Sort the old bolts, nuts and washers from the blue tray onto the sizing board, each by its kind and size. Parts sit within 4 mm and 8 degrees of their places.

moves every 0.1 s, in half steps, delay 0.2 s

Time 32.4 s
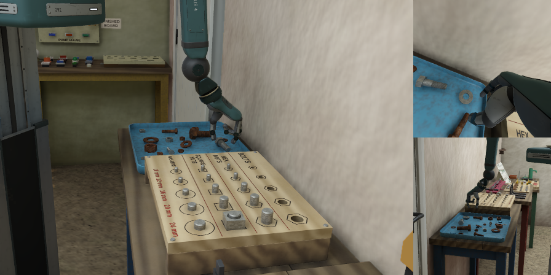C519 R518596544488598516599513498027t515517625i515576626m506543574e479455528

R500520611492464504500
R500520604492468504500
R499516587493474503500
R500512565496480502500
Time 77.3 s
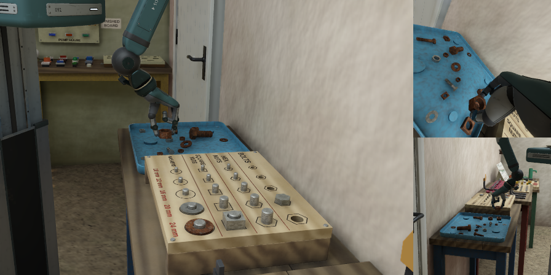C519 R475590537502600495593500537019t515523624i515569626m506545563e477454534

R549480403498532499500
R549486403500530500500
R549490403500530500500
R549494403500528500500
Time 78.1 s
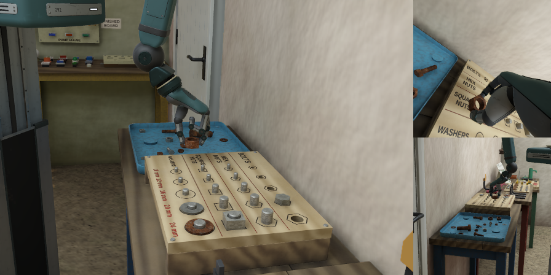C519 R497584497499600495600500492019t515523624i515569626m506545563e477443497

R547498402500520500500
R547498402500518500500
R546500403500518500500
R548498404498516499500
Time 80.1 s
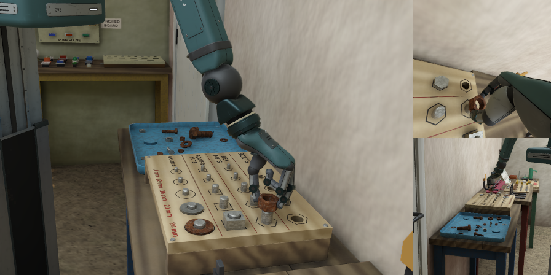C519 R534586427497600496588500452019t515523624i515569626m506545563e469459464

R503516499
R500522500
R500522500
R500522500
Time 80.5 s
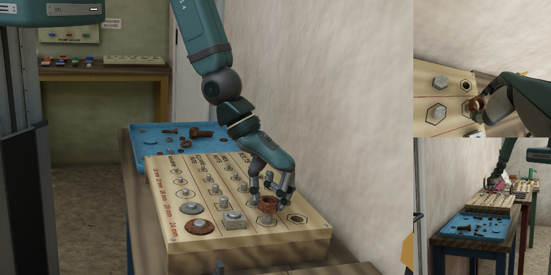C519 R535588426498600496588500452019t515523624i515569626m506545563e469460464

R499524502499498502500
R500518500494492501500
R502508501491486503500
R501502503487482505500
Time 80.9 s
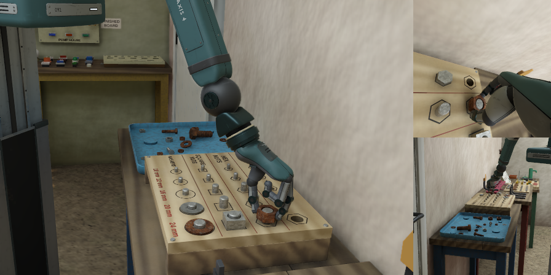C519 R535593427497600496588501453019t515523624i515569626m506545563e470465463

R501500503487480505500
R501502503489484505500
R501502503492488504500
hold
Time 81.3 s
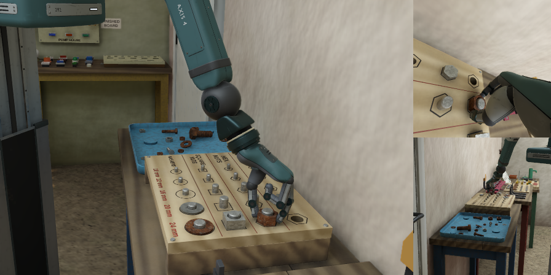C519 R535594427495599487593500464019t515523624i515569626m506545563e470466464

hold
hold
Rt500506499i500495499
Rt500501500i500499500
Rt500498500i500502500
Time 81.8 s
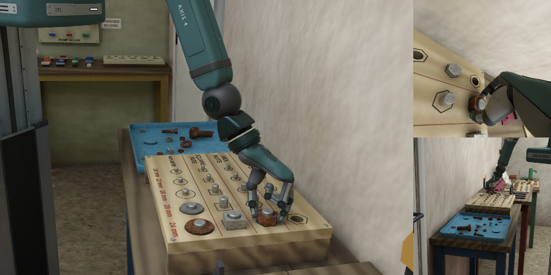C519 R535594427494598483595500469019t515523624i515569626m506545563e470466464

Rt500496500i500504500
Rt500494500i500507500m500499503
Rm500500506
Rt500498500i500503500m500500506
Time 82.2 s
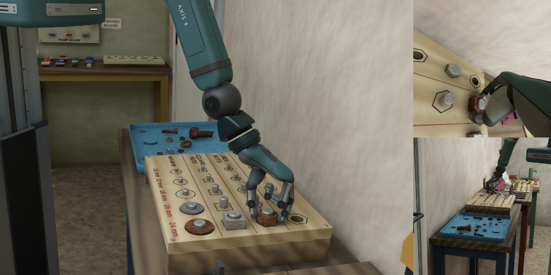C519 R535594427494598483595500469023t515520624i515572626m506545563e470466464

Rm500500506
Rt500501500m500499505
Rm500499504
hold
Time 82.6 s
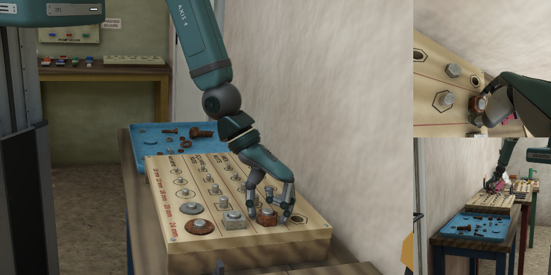C519 R535594427494598483595500469028t515517624i515577626m506544571e470466464

hold
R499480502m500500501
R497462505500498500500
R494460520497496501500
R486472542497492501500
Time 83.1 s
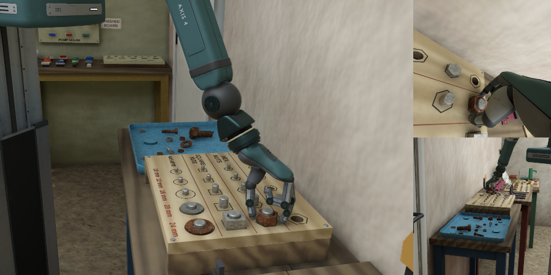C519 R535593427494598483595500469027t515517624i515577626m506543574e470465464

R481484567497486501500
R476494590496482502500
R469500602496480502500
R468502609494478501500
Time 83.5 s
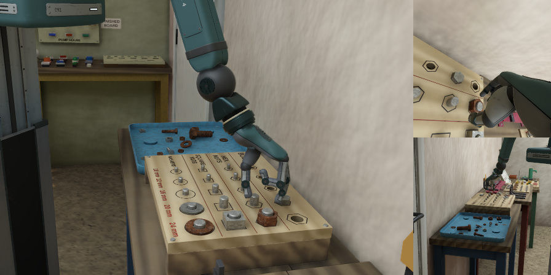C519 R532587435495598481597500475027t515517624i515577626m506543574e471456468

R469502610494476501500
R468502611496474502500
R468502611494474501500
R468504611496472499500
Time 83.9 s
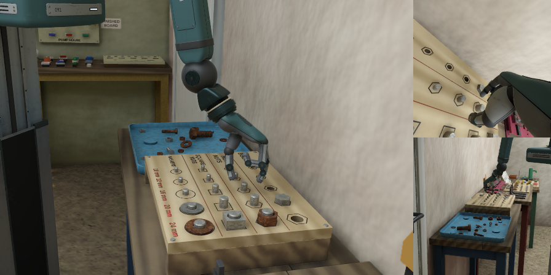C519 R525587457498597477600500491027t515517624i515577626m506543574e474450477

R468504611496472499500
R468506611496470502500
R468508611494470501500
R467510610496468499500
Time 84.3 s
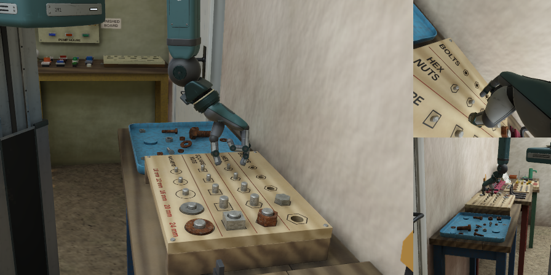C519 R518587480504596473599500512027t515517624i515577626m506543574e478448490

R465510612496468499500
R465510612496468499500
R465512612496466499500
R465512612496464499500
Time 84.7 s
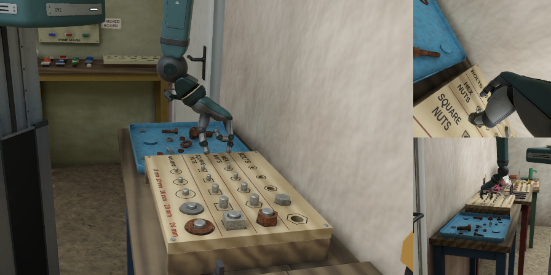C519 R511589503510595470594501535027t515517624i515577626m506543574e480449505

R468512611497464498500
R465512612497464498500
R464512611497464498500
R464510611497464498500
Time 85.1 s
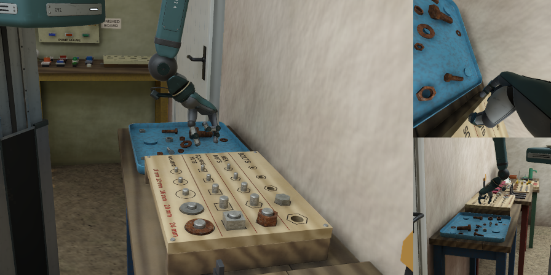C519 R504591525519594471582502558027t515517624i515577626m506543574e480452522

R464512611495462497500
R464512611496464495500
R465512609498464496500
R464510611498464496500
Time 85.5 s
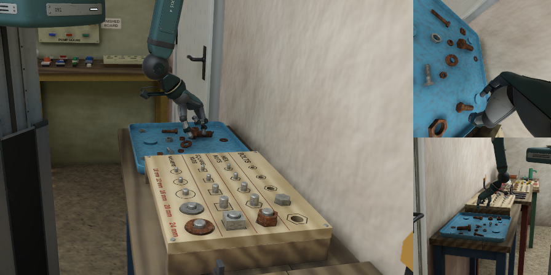C519 R497594548529592474563503578027t515517624i515577626m506543574e475455541

R462512610498466496500
R462512610498466496500
R465510609498466496500
R463510608498468496500
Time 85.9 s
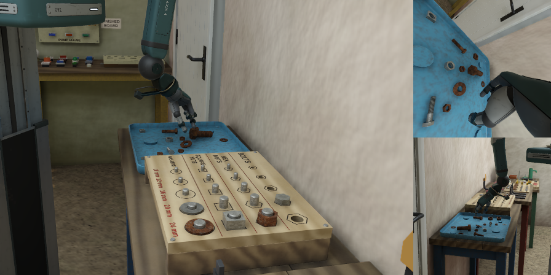C519 R490596571538590480541503591027t515517624i515577626m506543574e466458557

R463512608498470496500
R463512605498472496500
R466516593498474496500
R472520577499480497500
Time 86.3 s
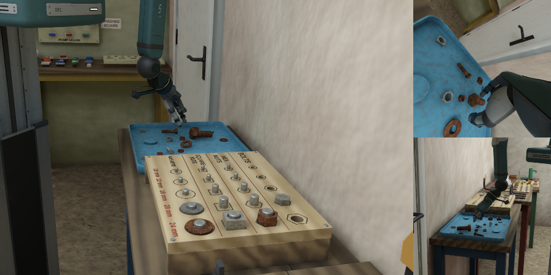C519 R483599594545589487519505598027t515517624i515577626m506543574e456461570

R482530548501488498500
R489536524501494498500
R494526508
hold
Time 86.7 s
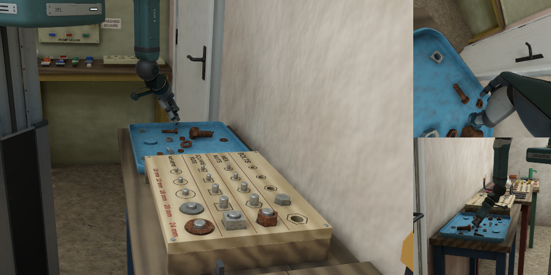C519 R478603610548587493504506600027t515517624i515577626m506543574e449466576

hold
hold
hold
R498514499t500505500i500493500
R499526497
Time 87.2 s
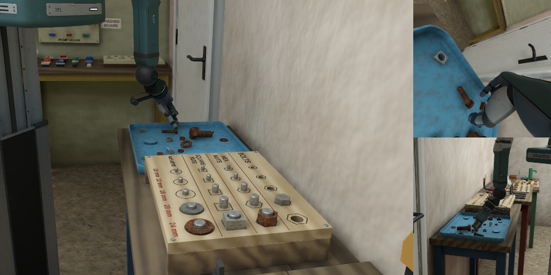C519 R477607611548587494503505600027t515517624i515577626m506543574e448470577

R499522497t500505500
Ri500496499
Rt500502500i500499500
R498500499
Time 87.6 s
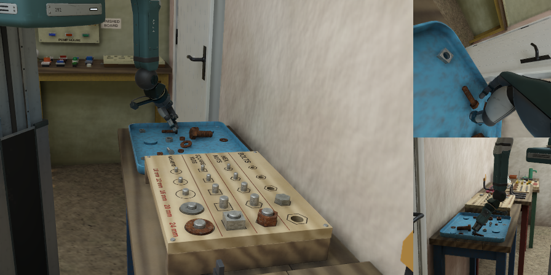C519 R477610611548587494503505600020t515522625i515570626m506543574e448473577

R500510500i500501500
R500518500
R500514500
hold
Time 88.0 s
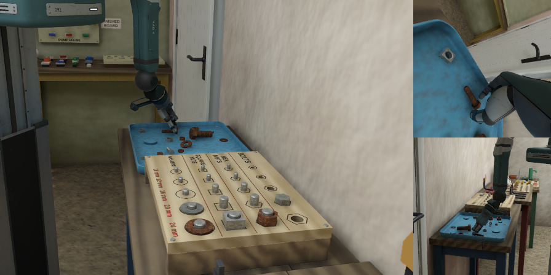C519 R477612611548587494503505600018t515523625i515570626m506543574e448474577

hold
Rt500505500i500495500
hold
Rt500505500i500495500
Rt500505500i501494500
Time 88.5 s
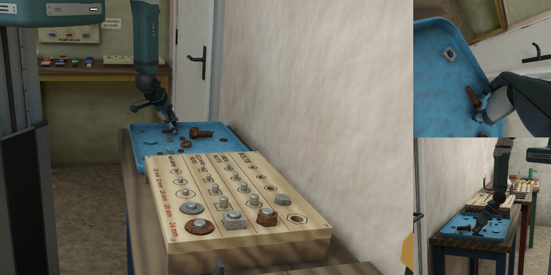C519 R477613611549587494503505600016t515524625i515569625m506543574e448476577

Rt500505500i501494500
Rt500505500i501493500
Rt500502499i501495499
Rt500507498i501491497m500500498
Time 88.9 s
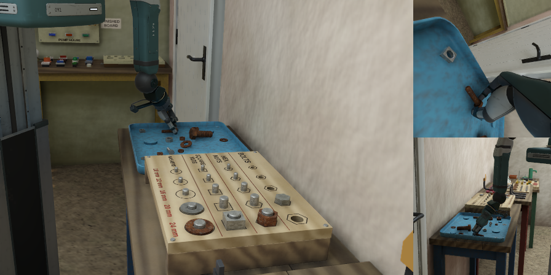C519 R477613611549587494503505600009t515530625i515565626m506543574e448476577

Rt501512496i502486495m500500497
Rt501514496m500500497
R499500497t501514496i502488496m500500497
R499492497m500500497
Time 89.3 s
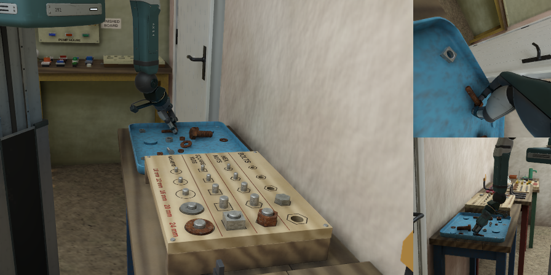C519 R477613611549587494503505600006t515531624i515562625m506543573e448476577

R501484498t501511497i502490497m500500497
R500486500t501507498i501494499m500500497
Rt500506498i500495499m500500497
Rt500507498m500500497
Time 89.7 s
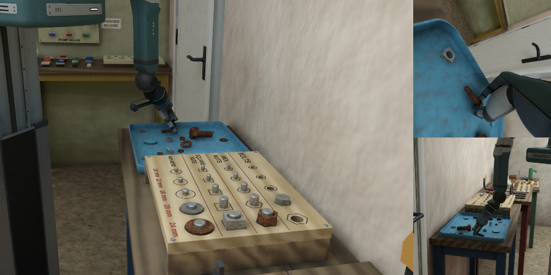C519 R477611611548587494503505600006t515532624i516561625m507543569e448474577

Rt500508498i501492498m500500497
R500496500m500501498
R500484500501502503500m500501498
R500470500501506506500t500507498i501494498
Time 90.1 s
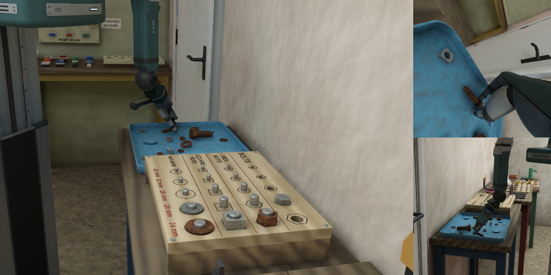C519 R477611611548587494503505600006t516532624i515562626m507544565e448474577

R503466499505512511500t500506498i501495498
R504468501507518514500t500504499i500497499m500500501
R506470499509524518500m500500503
R504472498510528521500
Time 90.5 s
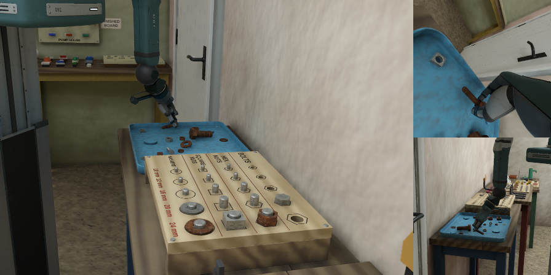C519 R477606611545589493508504600007t516531624i515562625m507545564e448468577

R506476494510530521500t500503499m500500503
R509480490511530519500
R511486483512530518500m500499502
R513488480513530516500
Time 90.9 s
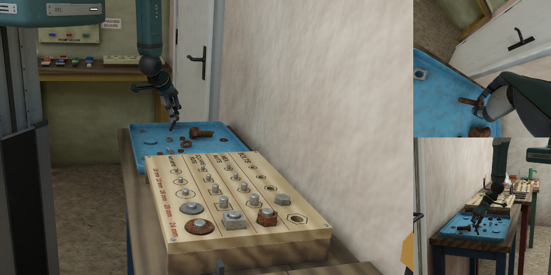C519 R477600610530595492527500596006t516532624i515562625m507544566e449462575

R512490479513532516500t500502500m500500502
R511490476513532516500
R513490477514532515500i500497500
R513490477514530515500t500503499
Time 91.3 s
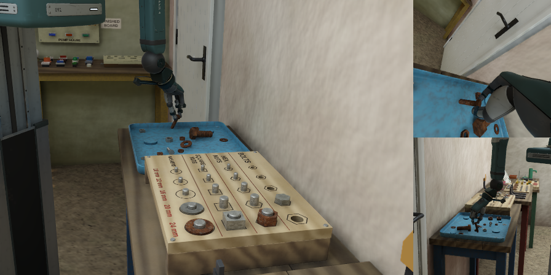C519 R479598607516599496549496587006t516531624i515562625m507543568e452459573

R513490477514532515500i500498499
R513490477514532515500
R511492476514530515500
R511492476514530515500
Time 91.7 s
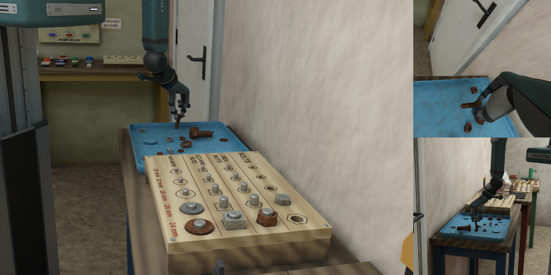C519 R481596603504600504568494573007t515531624i515562626m507544569e455457570

R511490476514532515500
R511490476514532515500
R511490476514530512500
R510492478512526511500
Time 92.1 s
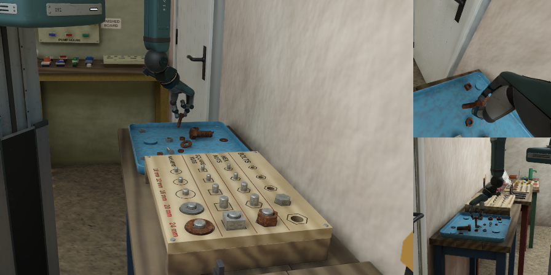C519 R483594598495599515584496555007t515531624i515562625m507544570e458456566

R507496483509520508500
R505496489507514507500
R503498495505508503500
R502498497
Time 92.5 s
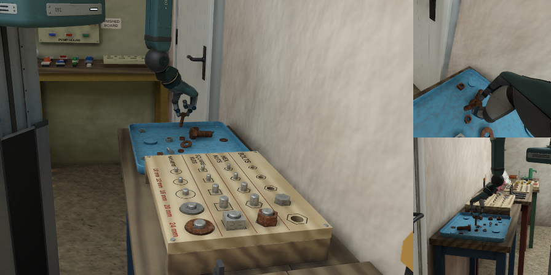C519 R485592594491596525593499537007t515531624i515562625m507544570e460455564

R501500498500500500500
hold
R501500496t501504499i500496499
R507496483498502499500t501508498i501493498m500500499
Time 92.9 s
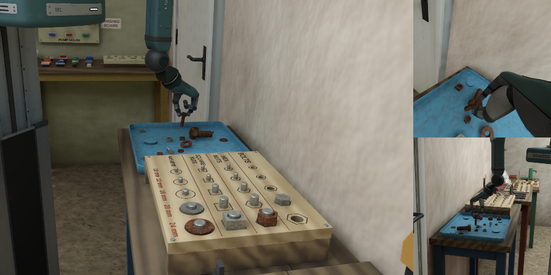C519 R485592594490596527594500534007t515531624i515562625m507544570e461455563

R514492466497504498500i501492498m500500497
R524486444495506497500t501508498
R533482426493508496500m500500497
R538480415492510494500m500500497
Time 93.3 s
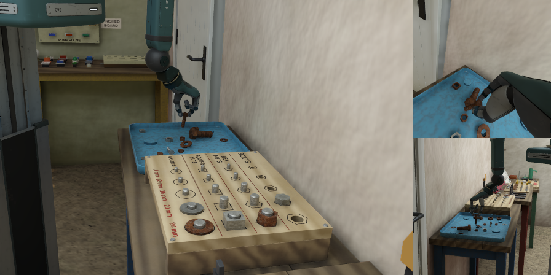C519 R487591590491596526595500533006t516532624i515562625m507544568e462454561

R541480407491512496500
R543480404489512495500m499500497
R542480403489512495500
R543478404489512495500
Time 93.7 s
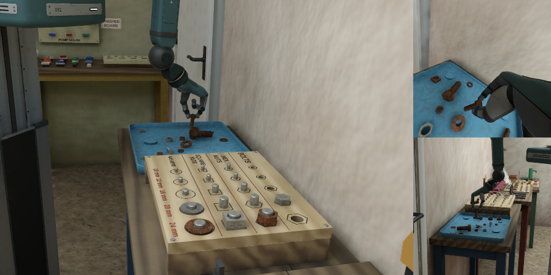C519 R495587573496598521597498526006t516532624i515562625m507544565e469449550

R543480404489512498500
R544480402489512498500
R543480401488512497500
R543480401488510497500
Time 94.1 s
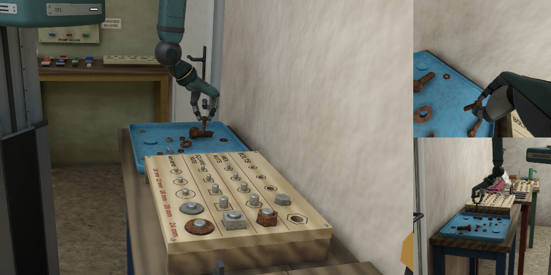C519 R504583553501599514598497517006t516532624i515562625m506544563e474444536

R544480402489510498500
R543482404489510498500
R544482402488510499500
R543484401488510499500
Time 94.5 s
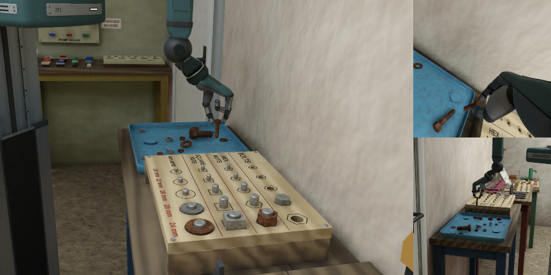C519 R514579533503600506599496510006t516532624i515562625m506544563e476440522

R543488401488508499500
R544492399487508501500
R544494399489506502500
R543496401489506502500
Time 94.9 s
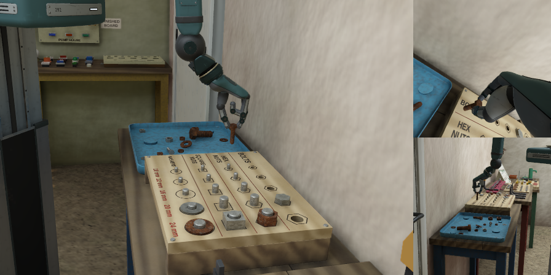C519 R523576513504600498600496503006t516532624i515562625m506544563e476438509

R543498404490506500500
R538500412490504500500
R530502426492502502500
R522510450494502501500
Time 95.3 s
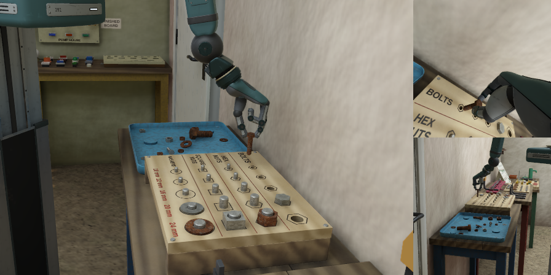C519 R533575492503599490600497499006t516532624i515562625m506544563e476439497

R512518472
R502514487498500499500t501505499i500495499m500501501
R501504496t501504499i500497499m500500502
Rm500500503
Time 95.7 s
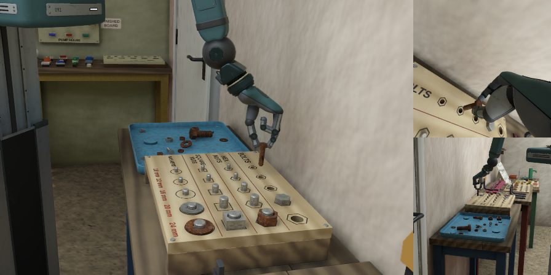C519 R538577481501599486600498497006t516532624i515562625m506544563e477443492

Rt501503499m500499504
R500502500
R498512499496496499500
R497522501494494498500
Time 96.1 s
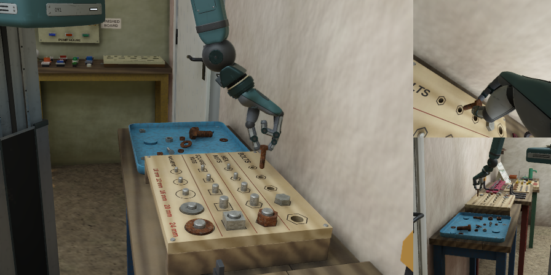C519 R538578480502599485600498497006t516532624i515563625m506544565e477444491

R499524502496494499500
R502522501
R500518500
R500514500
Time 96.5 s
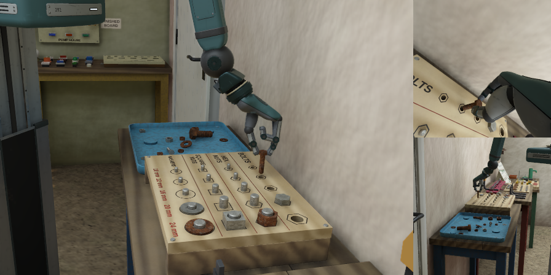C519 R538582480503598483600497501006t517532624i515562625m506543567e478448491

R500508500
hold
R500500500
hold
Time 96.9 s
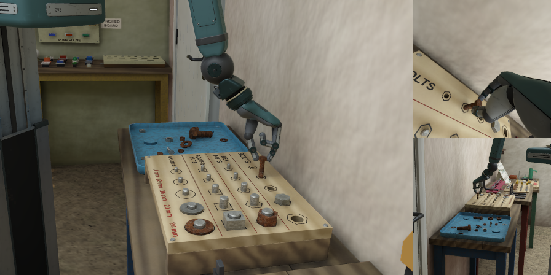C519 R538585480503598483600497501006t517532624i515562625m506543567e479451491

R498502499
R500514500
R500528500t499503499m500500501
R500534500503502499500
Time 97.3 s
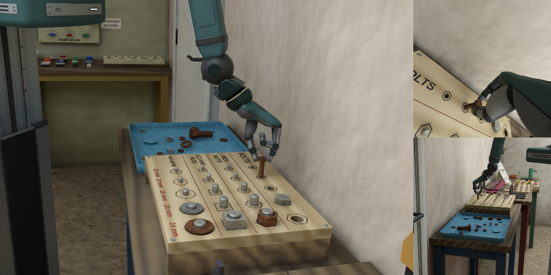C519 R538586480503598483600497501006t517532624i515562625m506543567e479451491

R501530498506506499500
R499524497509512501500
R499518497513516502500
R498512499513518502500
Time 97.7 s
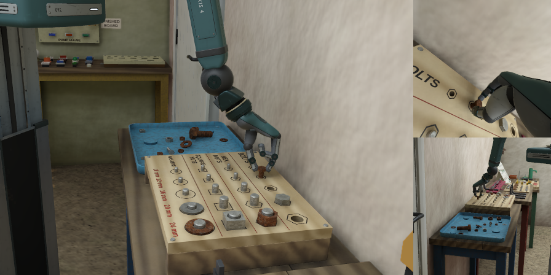C519 R538592480502599485600497498006t516532624i515562625m506543568e480457491

R501508498513518502500
R501504498512514501500
R499502497507510500500
hold
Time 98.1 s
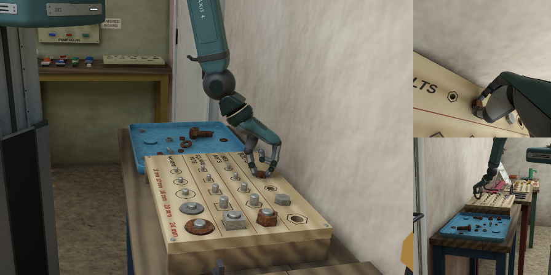C519 R538595480499600495599500485006t516532624i515562625m506543568e480459490

hold
hold
Rt500502500i500498500
Rt500501500i500500501
Rt500498500i500502500
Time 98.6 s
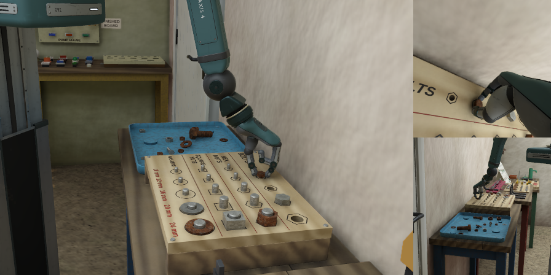C519 R538595480499600497598500482006t516531624i515562625m506543568e480460490

Rt500496500i500505500
Rt500493500i500508499m500500502
hold
Ri500505500m500500502
